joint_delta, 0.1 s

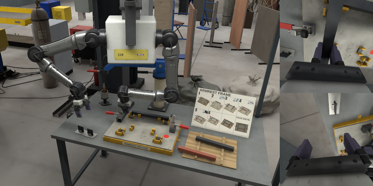R joints 0 79 -74 132 16 -44 11, 133 -322 238, 8 19 -98, -92 40 0, 94. L joints 6 10 -93 106 20 -100 77, 16 -43 183, -25 9 -96, 33 95 0, 25. Torso joints 641. Base. Camera 1615 62 1157, -89 0 -46, -1 100 0

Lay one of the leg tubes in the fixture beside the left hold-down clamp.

L494499500445489556485476 B500500500
